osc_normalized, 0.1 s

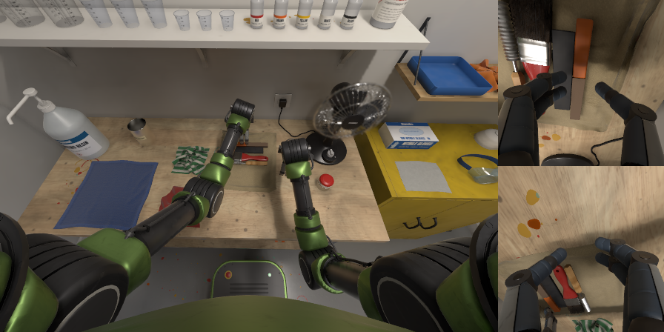R 529 -155 989, 6 0 -100, -97 23 -5, 38, tips 0 -28 145, 12 27 147, -12 27 147. L 712 22 965, -2 0 -100, 100 -1 -2, 38, tips 0 28 146, 12 -27 147, -12 -27 147. Base. Head 0 58. Camera 103 -1 1677, 53 0 -85, 0 -100 0

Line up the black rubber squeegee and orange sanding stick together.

[-0.022, -0.035, -0.018, -0.001, 0.011, -0.017, 0.40, 0.000, 0.000, 0.000, 0.000, 0.000, 0.000, 0.000, 0.000, 0.000, 0.000, -0.016, -0.029, 0.001, 0.020, -0.011, 0.39, 0.000, 0.000, 0.000, 0.000, 0.000, 0.000, 0.000, 0.000, 0.000, 0.000, 0.000, 0.000, 0.000, 0.000]
